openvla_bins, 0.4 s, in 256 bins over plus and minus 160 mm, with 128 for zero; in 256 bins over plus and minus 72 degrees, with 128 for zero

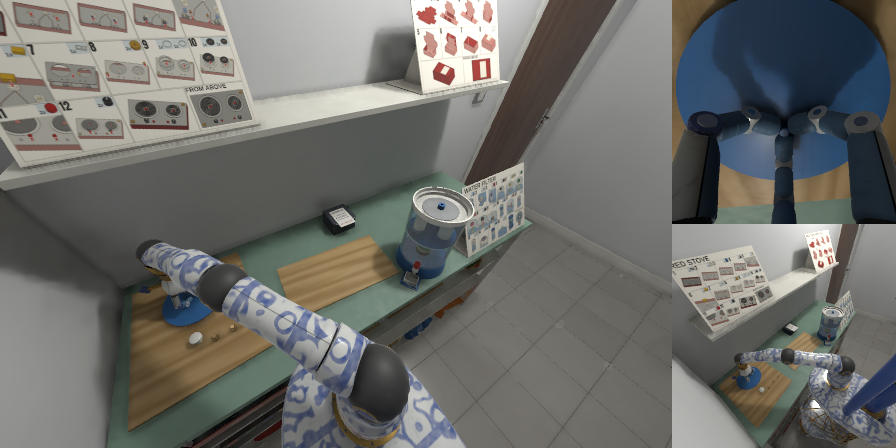R -508 260 796, 0 72 70, 9 -69 72, 10, tips 0 -12 132, 11 7 132, -11 7 132. Base. Camera 1622, 0 -73 -69

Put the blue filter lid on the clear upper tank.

128 128 128 128 128 128 0 128 134 124 119 122 121 137 123 121 128 128 128
